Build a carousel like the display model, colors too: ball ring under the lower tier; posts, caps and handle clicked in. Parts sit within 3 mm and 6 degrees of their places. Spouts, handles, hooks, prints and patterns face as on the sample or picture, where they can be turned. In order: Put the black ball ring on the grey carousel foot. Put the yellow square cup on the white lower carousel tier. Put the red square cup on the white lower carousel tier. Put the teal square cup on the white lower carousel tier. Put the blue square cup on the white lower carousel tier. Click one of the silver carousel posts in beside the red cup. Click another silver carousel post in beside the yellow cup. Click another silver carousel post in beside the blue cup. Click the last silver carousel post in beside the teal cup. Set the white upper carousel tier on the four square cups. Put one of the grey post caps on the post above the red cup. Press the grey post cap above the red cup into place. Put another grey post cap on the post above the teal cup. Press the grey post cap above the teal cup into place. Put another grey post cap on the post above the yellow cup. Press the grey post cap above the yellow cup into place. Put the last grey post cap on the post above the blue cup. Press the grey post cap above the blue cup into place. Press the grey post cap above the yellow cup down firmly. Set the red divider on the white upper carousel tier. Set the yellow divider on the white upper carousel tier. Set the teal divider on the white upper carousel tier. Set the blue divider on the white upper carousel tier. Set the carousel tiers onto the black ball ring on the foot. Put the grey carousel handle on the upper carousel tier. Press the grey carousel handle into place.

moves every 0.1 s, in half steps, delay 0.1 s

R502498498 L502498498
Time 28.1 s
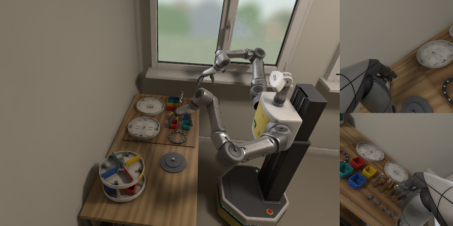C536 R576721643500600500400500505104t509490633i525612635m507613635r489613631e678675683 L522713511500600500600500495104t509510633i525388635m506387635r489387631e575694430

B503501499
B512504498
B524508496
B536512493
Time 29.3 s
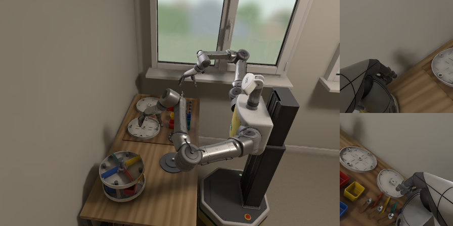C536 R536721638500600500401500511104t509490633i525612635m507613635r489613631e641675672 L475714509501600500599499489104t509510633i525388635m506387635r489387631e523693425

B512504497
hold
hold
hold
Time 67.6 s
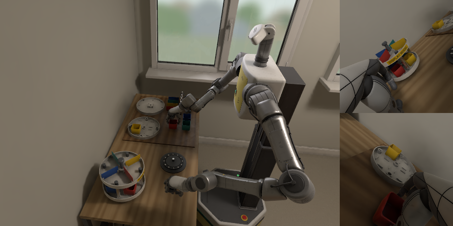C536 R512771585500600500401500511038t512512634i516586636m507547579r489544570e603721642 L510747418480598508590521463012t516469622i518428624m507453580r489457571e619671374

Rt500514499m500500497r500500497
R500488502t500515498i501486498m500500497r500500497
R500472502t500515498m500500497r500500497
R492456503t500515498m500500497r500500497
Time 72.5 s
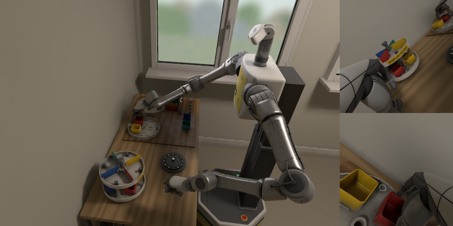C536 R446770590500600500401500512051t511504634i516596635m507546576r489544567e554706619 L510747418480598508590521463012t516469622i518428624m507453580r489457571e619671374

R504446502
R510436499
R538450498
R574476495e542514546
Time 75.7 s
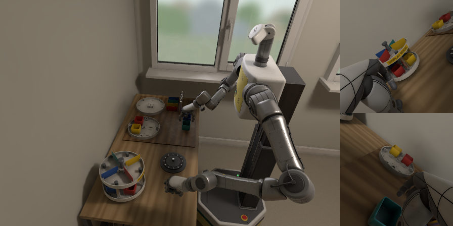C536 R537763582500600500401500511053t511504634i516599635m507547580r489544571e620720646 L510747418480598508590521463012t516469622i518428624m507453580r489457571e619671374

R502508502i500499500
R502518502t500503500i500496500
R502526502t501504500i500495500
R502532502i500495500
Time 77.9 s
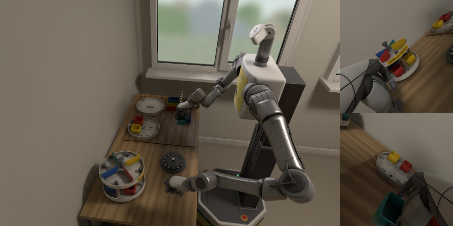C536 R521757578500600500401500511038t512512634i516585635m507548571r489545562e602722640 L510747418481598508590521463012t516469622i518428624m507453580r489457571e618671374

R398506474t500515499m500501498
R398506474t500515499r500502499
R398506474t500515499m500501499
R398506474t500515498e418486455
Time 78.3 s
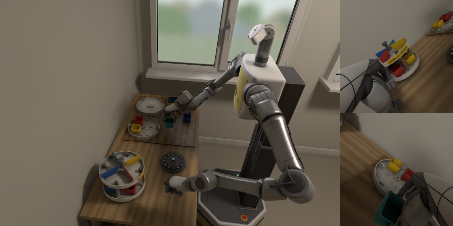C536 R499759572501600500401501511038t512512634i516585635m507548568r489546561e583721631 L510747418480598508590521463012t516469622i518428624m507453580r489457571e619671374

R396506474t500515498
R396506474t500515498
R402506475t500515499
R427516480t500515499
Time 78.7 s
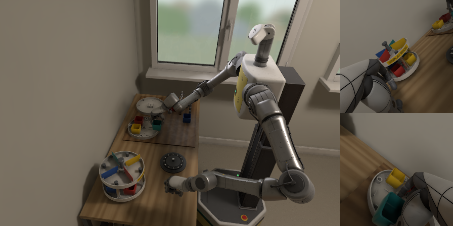C536 R476761566501600500401501511038t512512634i516585635m507549568r489547560e567717620 L510747418481598508590521463012t516469622i518428624m507453580r489457571e619671374

R454524489t500515499
R481526496t500515499
R496518500t500515499
R502510502t500515499
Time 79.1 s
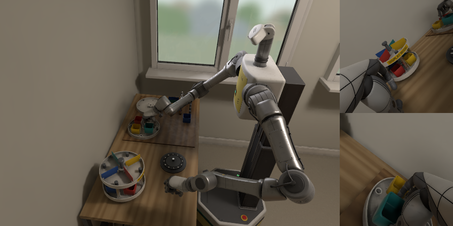C536 R467766564501600500401501511039t512512634i516585635m507549568r489547560e564717615 L510747418481598508590521463012t516469622i518428624m507453580r489457571e619671374

Rt500515498
Rt500515498
Rt500515498
Rt500515499
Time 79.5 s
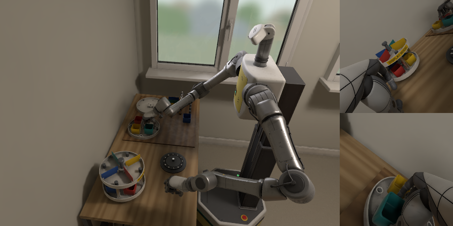C536 R467766564500600500401500511038t512512634i516585635m507549568r489547560e564717615 L510747418480598508590521463012t516469622i518428624m507453580r489457571e619671374

R502502504t500515499
R503508506t500515499
R502510504498502500500t500515499
R502510502t500515499
R502510500t500515499e496498500
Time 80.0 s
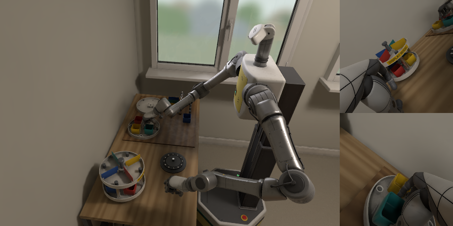C536 R467768564500600499401500512039t512512634i516585635m507549568r489547560e565718614 L510747418480598508590521463012t516469622i518428624m507453580r489457571e619671374

R502508502t500515498e496496500
Rt500515498
R502500502t500515498
Rt500515499
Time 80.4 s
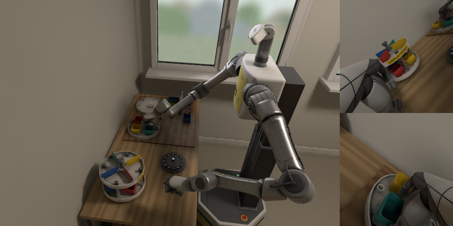C536 R467770564500600499401500512038t512512634i516585635m507549568r489547560e564717615 L510747418480598508590521463012t516469622i518428624m507453580r489457571e619671374

Rt500515499
Rt500511499i501489499
Rt500504500i500496500
R502496502t500499500i500501500
hold
Rt500499500i500501500
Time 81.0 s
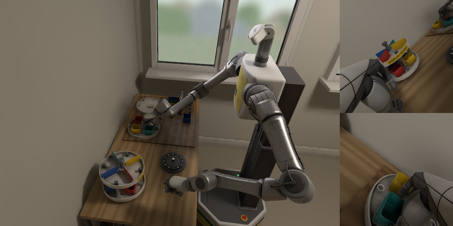C536 R467770564500600499401500512041t512510634i516586635m507549568r489547560e564717615 L510747418480598508590521463012t516469622i518428624m507453580r489457571e619671374

hold
Rt499497500i500503500
Rt499494500i500508500m500499504r500499503
Rt499494500i500509500m500498507r500497506
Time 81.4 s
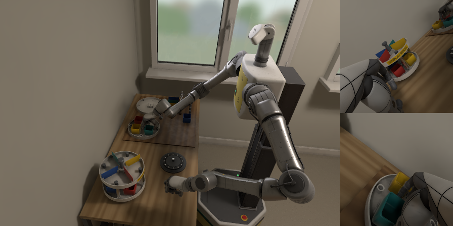C536 R467770564500600499401500512046t512507634i516590635m507548568r489547561e564717615 L510747418480598508590521463012t516469622i518428624m507453580r489457571e619671374

Rm500498508r500497507
R502496502t500499500m500499508r500498507
R502480502t500499500i500503500r500499505
R502460502m500501504
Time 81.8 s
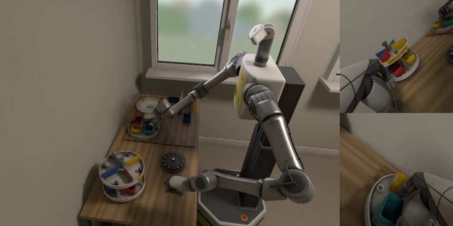C536 R467768564500600499401500512051t511504634i516597635m507546578r489543570e564717615 L510747418481598508590521463012t516469622i518428624m507453580r489457571e619671374

R504442504
R515436508r500500501
R543458525
R573484542e549508557
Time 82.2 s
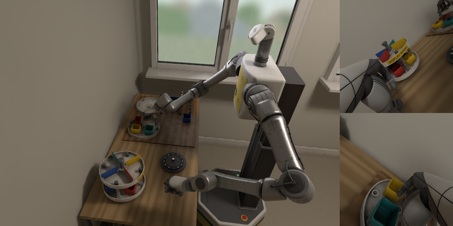C536 R471757566500600499401500512053t511503634i516598635m507547580r489543571e566716620 L510747418481598508590521463012t516469622i518428624m507453580r489457571e619671374

R591498554
R593500556
R593502554502498498500
R591502552
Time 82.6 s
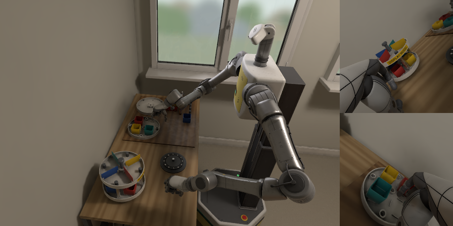C536 R490757577499600500401499511053t511503634i516598635m507547580r489543571e582718634 L511746418480598508590521463012t516469622i518428624m507453580r489457571e619671374

R591504552
R593504552e583492557
R593504552e585486557
R593504554e587482552
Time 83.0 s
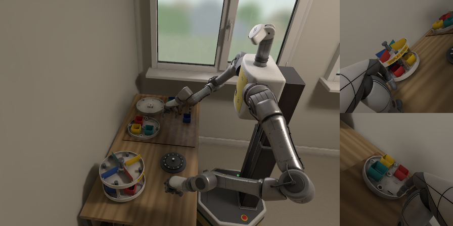C536 R510758588500600500401500511053t511503634i516598635m507547580r489543571e600717645 L510747418480598508590521463012t516469622i518428624m507453580r489457571e619671374

R591504554e590476550
R591504552e592470548
R590502550e594464545
R586504548e589460540
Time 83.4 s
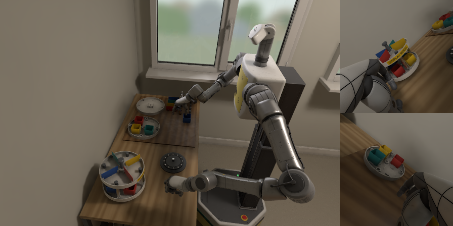C536 R529758598500600500401500511053t511503634i516598635m507547580r489543571e620711655 L510747418480598508590521463012t516469622i518428624m507453580r489457571e619671374

R567512539
R545520525
R522522514
R507520505
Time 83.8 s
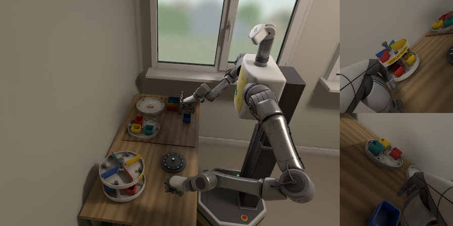C536 R539762604500600500401500511053t511503634i516598635m507547580r489543571e632706659 L511746418480598508590521463012t516469622i518428624m507453580r489457571e618671374

hold
R502502500
hold
hold
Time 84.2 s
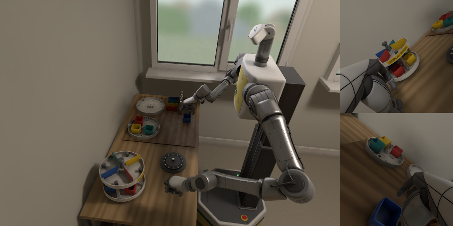C536 R539763604500600500401500511053t511503634i516598635m507547580r489543571e632707658 L510747418480598508590521463012t516469622i518428624m507453580r489457571e618671374

R500508500t500502500i500499500
R500520500t501505500i500495500
R502530502500500502500
R502532502t501505500i500495500
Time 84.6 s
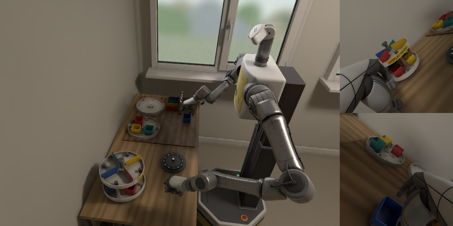C536 R539767604500600500401500511048t511507634i516595635m507547580r489543571e633708657 L510747418481598508590521463012t516469622i518428624m507453580r489457571e618671374

R502526500t501504500i500495500
R502518500t501504500i500495500
Rt501504500i500495500
Ri500495500
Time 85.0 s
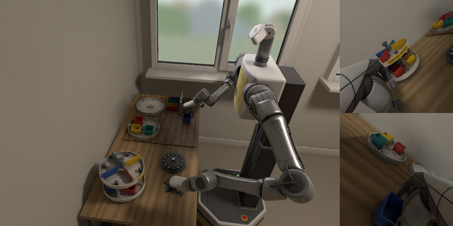C536 R539771604500600500401500511040t512511634i516589635m507547580r489543571e634710655 L510747418480598508590521463012t516469622i518428624m507453580r489457571e618671374

Rt500503500i500495500
Rt500501500i501498500
Rt500507500i501493500m500500498r500500498
Rt500513499i501488499m500500496r500500497
R502496502t501514499i501486498r500500497
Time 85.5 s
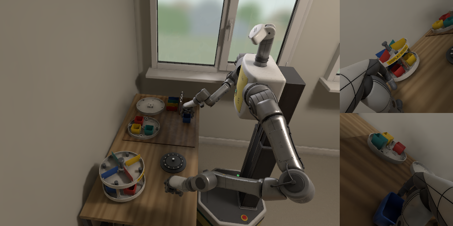C536 R539771604500600500401499511038t512512634i517586636m507547579r489543570e634710655 L510747418480598508590521463012t516469622i518428624m507453580r489457571e618671374

R502484502t501515499i501486498m500500497r500500497
R496470500t501515499i501486498m500500497r500500497
R471464493t501515498m500500497r500500497e459496509
R442466485t501515498m500500497r500500497
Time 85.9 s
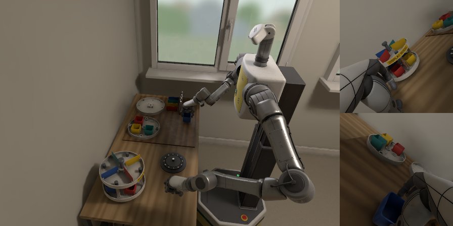C536 R538767604499600500401499511038t512513634i517585635m507547575r489543566e631709657 L510746418480598508590521463012t516469622i518428624m507453580r489457571e618671374

R417472479t501515498m500500497r500501497
R407478477t501515498m500500497r500501497
R402480475t501515498m500500497
R402480475t501515499m500500497r500501498e400508473
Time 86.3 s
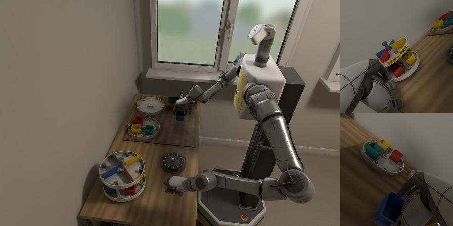C536 R520762600500600500401500511037t512513634i517586635m507548571r489544563e611713652 L510747418481598507590521463012t516469622i518428624m507453580r489457571e618671374

R402480475t501515499m500501498e400502473
R402480475t501515499m500501498r500501499
R400480475t501515498r500502499
R401478477t501515498
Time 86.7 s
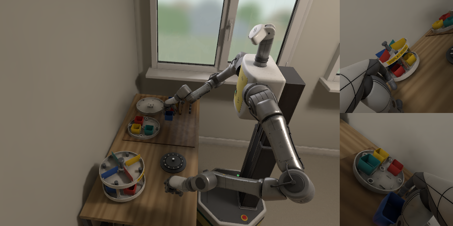C536 R498758594500600500401500511038t512513634i517586635m507548568r489545561e591713646 L510747418480598508590521463012t516469622i518428624m507453580r489457571e619671374

R403480477t501515498
R405482479t501515499
R417498481t501515499e431486460
R436518485t501515499
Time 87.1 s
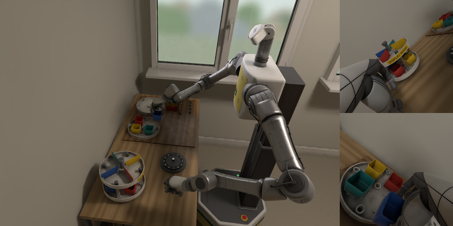C536 R477755589500600500401500511038t512513634i517586635m507549568r489547560e573711637 L510747418481598508590521463012t516469622i518428624m507453580r489457571e619671374

R465540492t501515498
R492552499t501515498
R504546504t501515498
R504528504t501515499
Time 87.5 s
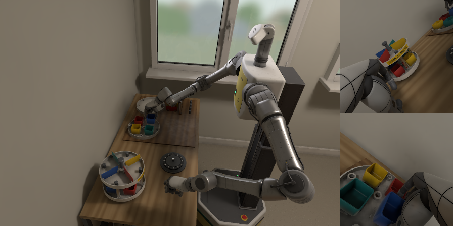C536 R470763587500600500401500511038t512513634i517586635m507549568r489547560e571712632 L510747418481598508590521463012t516469622i518428624m507453580r489457571e619671374

Rt501515499
R502502502t501515499
hold
hold
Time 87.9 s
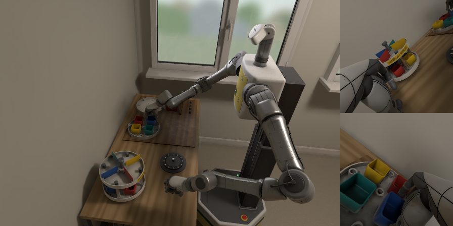C536 R470766587500600500401500511038t512513634i517586635m507549568r489547560e572714631 L510747418480598508590521463012t516469622i518428624m507453580r489457571e619671374

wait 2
R502502504
R502508504500502500500
R504510504
R504512502
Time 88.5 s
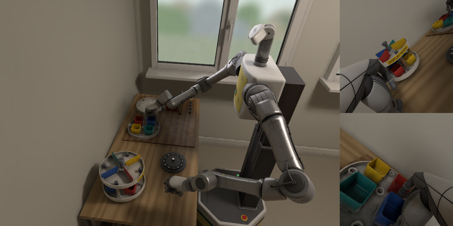C536 R470768588500600500401500512038t512513634i517586635m507549568r489547560e572714631 L510747418480598508590521463012t516469622i518428624m507453580r489457571e619671374

R502510502
R502508502
hold
R502500500
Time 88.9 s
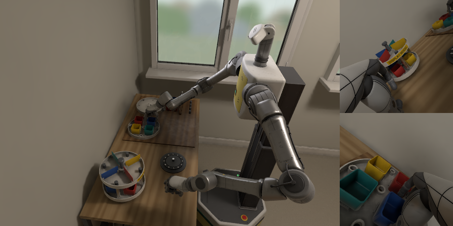C536 R470770588500600500401500512038t512513634i517586635m507549568r489547560e573715630 L510747418480598508590521463012t516469622i518428624m507453580r489457571e619671374

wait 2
Rt501511499i500489499
R502496502t500504500i500496500
Rt500499500i500501500
hold
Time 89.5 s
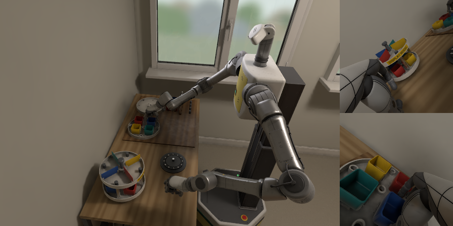C536 R470770588500600500401500512040t512512634i516587636m507549568r489547560e572715630 L510747418480598508590521463012t516469622i518428624m507453580r489457571e619671374

Rt500499500i500501500
hold
Rt499497500i500503500
Rt499494500i500508500m500499504r500499503
Rt499493500i500508500m500499506r500497506
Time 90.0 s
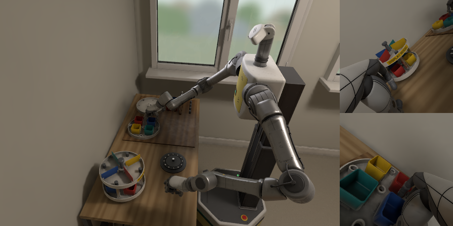C536 R470770588500600500401500512043t512510634i516589636m507548568r489547560e573715630 L510747418480598508590521463012t516469622i518428624m507453580r489457571e619671374

Rt499496500m500500506r500497507
R500496502t500501500i500498500m500500509r500498508
R500480502t501506500i500493500
R502460502t501509500i500490500
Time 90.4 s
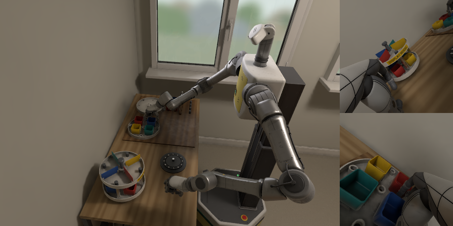C536 R470769588500600500401500512049t511506634i516594636m507547577r489543569e572715631 L510747418480598508590521463012t516469622i518428624m507453580r489457571e619671374

R506440503t502510500i500489500e490478521
R515432510t502510500i500489500
R540442530t501509500i500489500
R568456546498500498500t501508500i500494500
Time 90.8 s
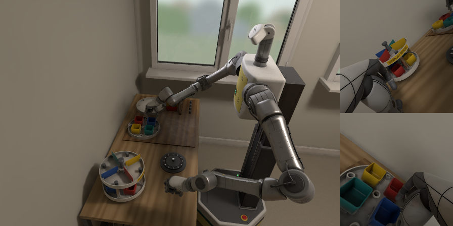C536 R472757589499600500401499512031t513517634i516581636m507547580r489543571e574711637 L510747418481598508590521463012t516469622i518428624m507453580r489457571e619671374

R581464557t501507500i500494500
R583466559t500501500i500498500
R583466559t500502499i501492499m500500499r500500499
R583468559t500501500i500498500m500499500r500500501e570466566
